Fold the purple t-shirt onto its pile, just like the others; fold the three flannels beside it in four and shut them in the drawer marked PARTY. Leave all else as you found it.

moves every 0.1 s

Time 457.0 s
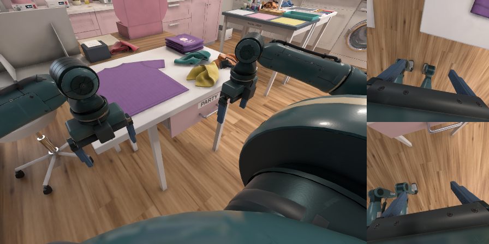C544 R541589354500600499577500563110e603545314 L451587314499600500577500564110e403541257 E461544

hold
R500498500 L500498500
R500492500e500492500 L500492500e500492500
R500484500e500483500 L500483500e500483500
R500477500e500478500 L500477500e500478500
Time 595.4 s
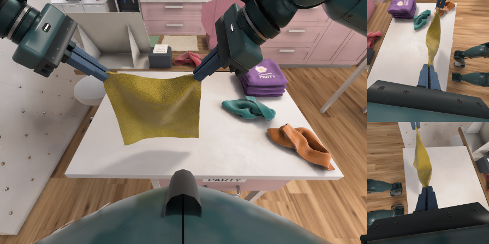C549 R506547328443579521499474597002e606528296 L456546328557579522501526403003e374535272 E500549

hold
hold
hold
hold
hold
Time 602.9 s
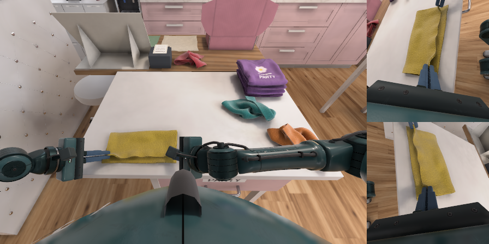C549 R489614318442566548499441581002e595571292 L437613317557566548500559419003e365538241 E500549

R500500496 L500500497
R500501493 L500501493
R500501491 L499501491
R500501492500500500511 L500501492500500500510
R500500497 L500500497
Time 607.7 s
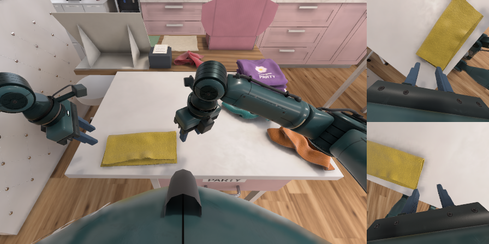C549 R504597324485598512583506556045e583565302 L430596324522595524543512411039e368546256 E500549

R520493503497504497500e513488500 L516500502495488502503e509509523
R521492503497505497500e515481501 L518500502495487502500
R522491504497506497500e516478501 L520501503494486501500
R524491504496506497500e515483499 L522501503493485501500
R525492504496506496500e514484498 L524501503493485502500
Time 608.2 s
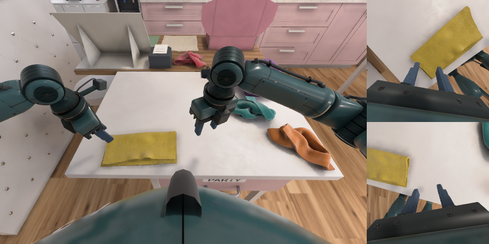C549 R517592326492599507588504547045e591557302 L441596325514597517566504425042e375553270 E500549

R525492503496506496500e516481497 L526501503493484502500
R525493503496506496500e517480496 L527502502493484502500
R524493504496506497500e513484496 L527502502493484502500
R523493504497506497500e513486495 L529502502494483502500
R523495503498506498500e515484493 L533502502496483503500
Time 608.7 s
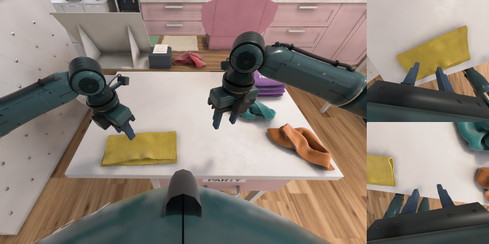C549 R531588328499600501593500536045e599548300 L456597327507599508586498449042e388559286 E500549

R522496503499506499500 L537503501497483504500
R520496504500505500500 L541504500498483505500e538498531
R518497504500505500500 L543505500499484505500e539489531
R517498503500505500500 L542507501499484505500e540489527
R517498502500505499500 L539508501498485504500e539491522
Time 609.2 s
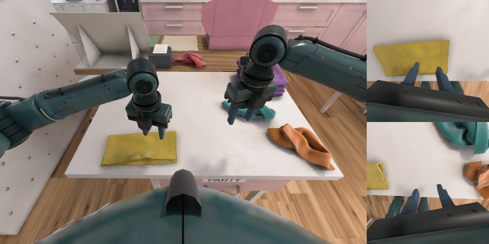C549 R541587330500600500597500526045e607544295 L478600327496600505597505478042e410557302 E500549

R516497502500504500500 L531509500498486504500e533492516
R516497502500504500500 L524509500499487503500e528497511
R516497501500503500500 L517510501500488503500e522502506
R515496501500503500500 L511511500499489503500
R515494501 L505514500499493502500
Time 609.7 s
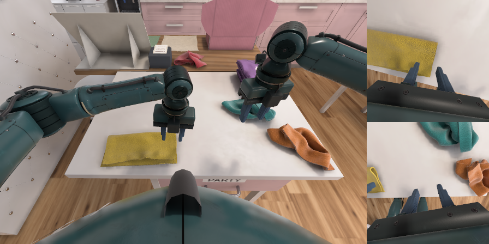C549 R550585331500600500598500519045e612543290 L490605328488599500599512502042e424557308 E500549

R514495500 L501517500500497501500
R508497500 L500511500500499500500
hold
R500499500
hold
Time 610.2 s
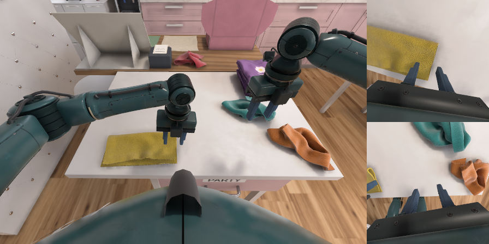C549 R554584331500600500598500519045e614542288 L490610328487599499599513505042e425559307 E500549

R500500500500501500500 L500501500
L500505501500500499500
L500509502
L500511501
L500512500
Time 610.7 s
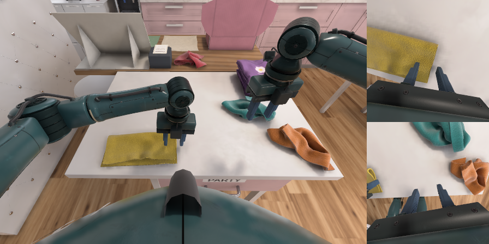C549 R554584331500600500598500518045e614542288 L490613328488599499599512505042e425561307 E500549

L500511500
L500509500
L500507500
L500505500
L500503500
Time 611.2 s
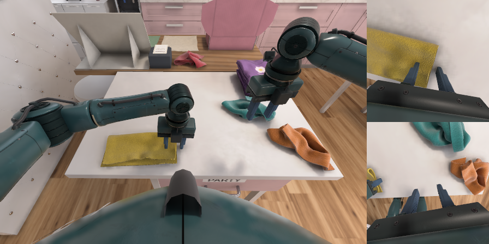C549 R554584331500600500598500518045e614542288 L490617328488599499599512505042e425563306 E500549

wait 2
L499502500500500500495
L498502500500500501490
L497502500
L497502500500500501495
L497502500500500502500
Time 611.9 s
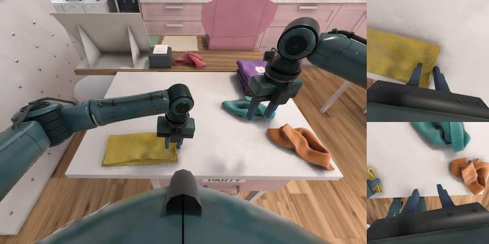C549 R554584331500600500598500518045e614542288 L489617328486599499599514505028e425562306 E500549

L497502500500500503495
L496502500500500503500
L496502500500500503494
L496502500499500504500
L497502500499500504494
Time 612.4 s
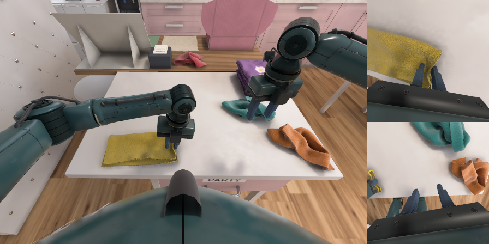C549 R554584331500600500598500518045e614542288 L488617328480598499598520504019e427562307 E500549

L496502500500500505500
L496502499500500506493
L496502500500500508493e510490506
L497502500499500508500e513485508
L498502500499500506500
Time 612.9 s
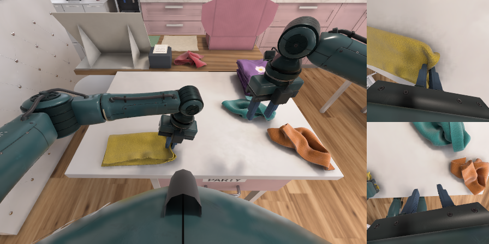C549 R554583331500600500598500518045e614542288 L486617328469595499595531504008e432557309 E500549

L498502500
hold
hold
hold
L497496500500500499500e496491502
L496490500e494482504
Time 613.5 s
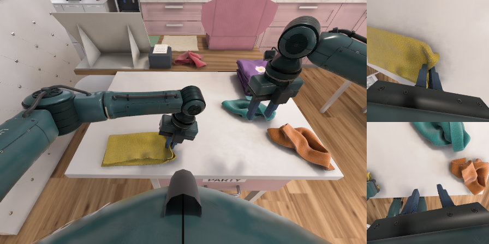C549 R554583331500600500598500518045e614542288 L486616328467594498594533504007e432555310 E500549

L495485500500500498500
L495483500500500497500
L493482500501499496500
L491481500500499495500
L489481499500500492500
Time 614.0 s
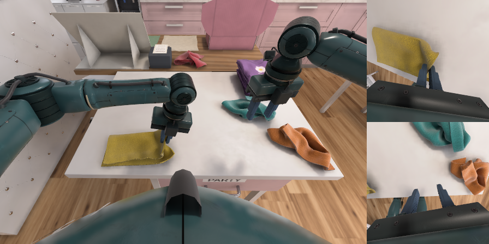C549 R554583331500600500598500518045e614542288 L483608328473596499596527505007e424549310 E500549

L486482499500500489500
L483483499500500488500
L480484500501500487500
L478487500501500486500
L477490499500500485500
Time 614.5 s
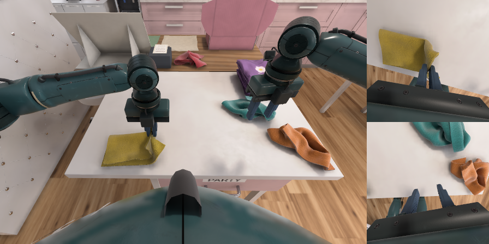C549 R554583331500600500598500518045e614542288 L473598327497600500600503505007e404547302 E500549

L476492499500500484500
L475494499500500484500
L474497499501500484500
L474499499501499484500
L475503499500500484500
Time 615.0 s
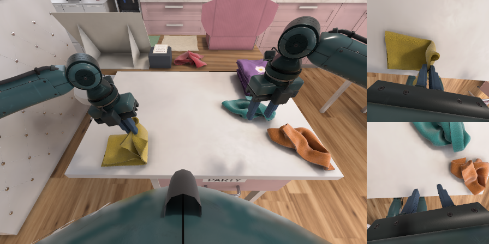C549 R554583331500600500598500518045e614542288 L459595327527596502596473504007e383549283 E500549

L476506499500500485500
L478508499500500485500
L480508500501500486500
L481509500501499488500
L482510500501499490500
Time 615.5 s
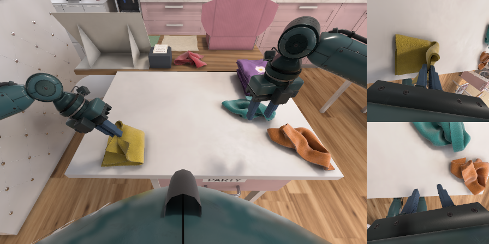C549 R554583331500600500598500518045e614542288 L447599326551586503586449504007e372549266 E500549

L485510500500500491500
L487511500500500492500
L489511499500500493500
L491509499500500494500
L495505500500500496500
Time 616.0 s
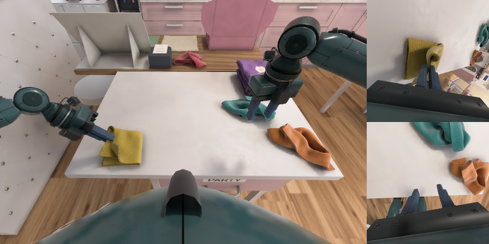C549 R554583331500600500598500518045e614542288 L440605326562578503578438504006e370549260 E500549

hold
hold
hold
hold
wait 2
L497503500500500494500
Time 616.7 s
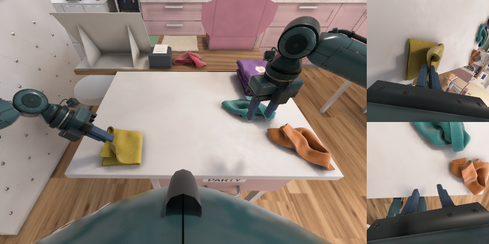C549 R554583331500600500598500518045e614542288 L440605326564577503577436504006e370550259 E500549

L494507500501500488500
L493510500501499484500
L494511500501499482500
L495511500501500484500
L497510500501500487508
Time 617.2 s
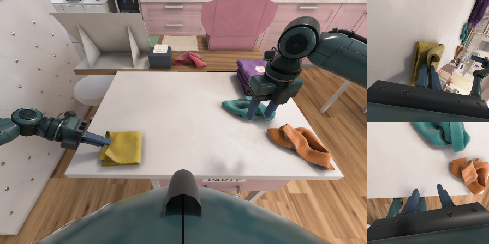C549 R554583331500600500598500518045e614542288 L436611326584554504554416503008e370554256 E500549

L500504500501500492500
L502498499500500497512
L503495500
L503495500
hold
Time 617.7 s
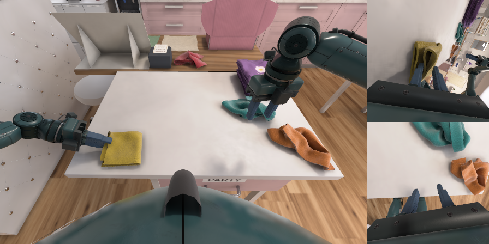C549 R554583331500600500598500518045e614542288 L438610326587550504550413502024e370555256 E500549

L499499500
L490498500
L481497499
L477496499
L479495499500500502500
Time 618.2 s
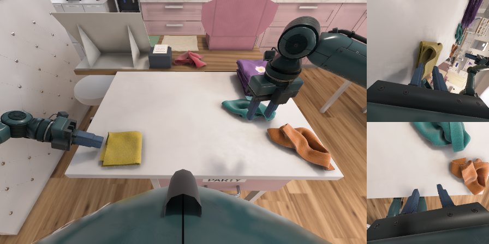C549 R554583331500600500598500518045e614542288 L430608325586550504550413502024e369554255 E500549

L488494499500501507500
L496493500499501513503
L500492500499500516500
L500491500499500518500
L501490500499500518500
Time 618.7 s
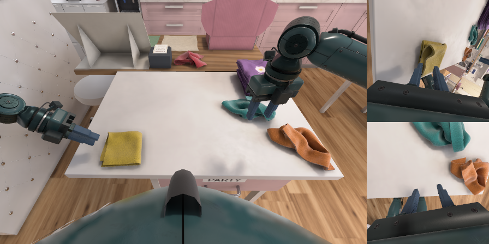C549 R554583331500600500598500518045e614542288 L428604325570571503571430503027e368548254 E500549

L501489500499500518500
L501489500499500517500
L502490500500500517500
L502491500500500516503e502495510
L502491500499500514500
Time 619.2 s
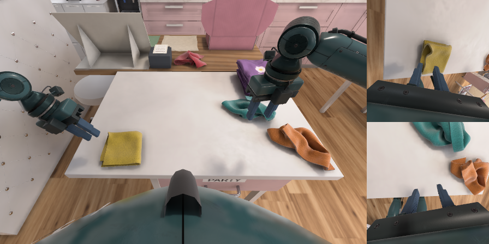C549 R554583331500600500598500518045e614542288 L428599325546589503588453504027e368545257 E500549

L501492500499500511500
L501493500499501509500
L501496500500501505500
L501499500500500502500
hold
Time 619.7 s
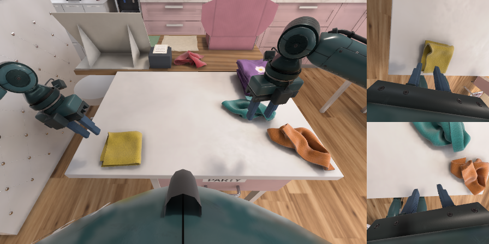C549 R554583331500600500598500518045e614542288 L429596325534594502594466504030e370545261 E500549

hold
R506499498500499500500 L508498501502504501500
R512499495500497500500 L517495502504507502503
R516499493500496500500 L524493503505510504500
R519498492500496500500 L527492504506512505505
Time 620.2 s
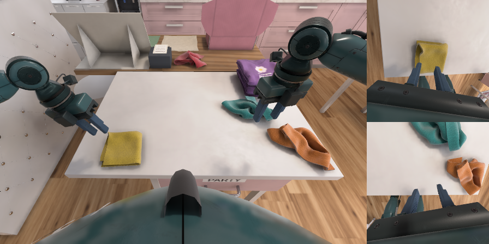C549 R559583329500600500598500522045e617542284 L437594326530595504595471492035e372546266 E500549

R522498492500496500500 L530492504506513505500
R523498491500496499500 L532491505507514505500
R523498491500495499500 L533491505507515506500
R523497491500495500500 L532490505507515506504
R522498491500496500500 L531491504507514505500
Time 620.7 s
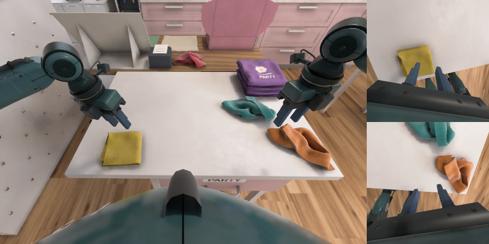C549 R572582324500600501595500530045e624540274 L454589329521597509591484463039e381549281 E500549

R520498491499496500500 L528492503507512505500e519497524
R517498493499496500500 L524493503506510504500e515496519
R514499495500497500500 L519494503504508503500
R508500497 L510497502502505502500
hold
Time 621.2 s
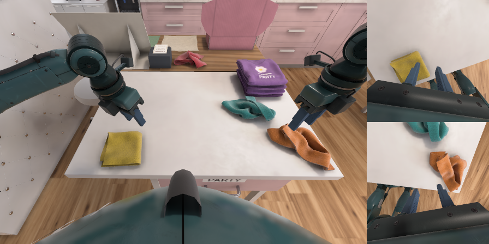C549 R579581321500600500594500535045e628539266 L464586330517598514586493449039e389548291 E500549

hold
hold
hold
B502497500
B504491500
B507484500
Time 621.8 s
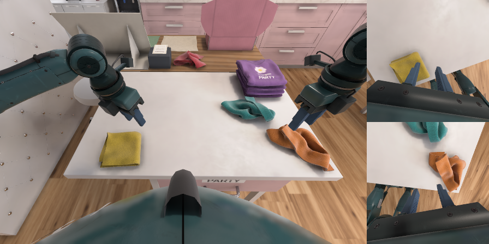C549 R579581321500600500594500535045e629539266 L464586331517598514586492449039e389548291 E500549

L502500500 B509479500
B512474500
B514470500
B515467500
B515466500
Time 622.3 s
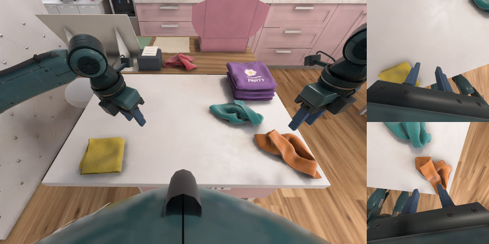C549 R579581321500600500594500535045e628539266 L464586330517598514586492449039e389548290 E500549

B516466500
B516466500
B515467500
B513471500
B512475500
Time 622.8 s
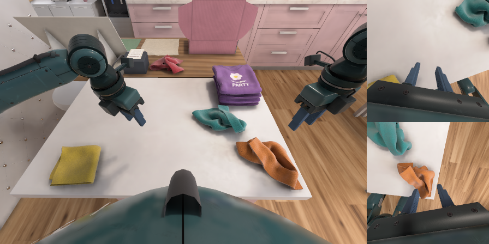C549 R579581321500600500594500535045e628539266 L464586330517598514586492449039e388548291 E500549

R499499500 B510480500
B507485500
B504491500
hold
hold
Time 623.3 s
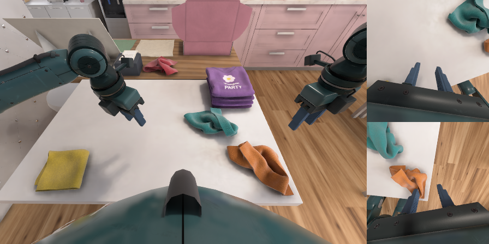C549 R579581321500600500594500535045e628539266 L464586330517598514586492449039e389548291 E500549

hold
hold
hold
hold
hold
R499500501
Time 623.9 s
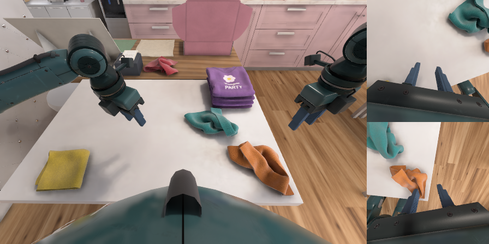C549 R579581321500600500594500535045e628539266 L464586330517598514586492449039e389548291 E500549

R491501505500502500500
R482502511500505500503
R476503515500506500500
R472504518500507500500
R469507520500508500500
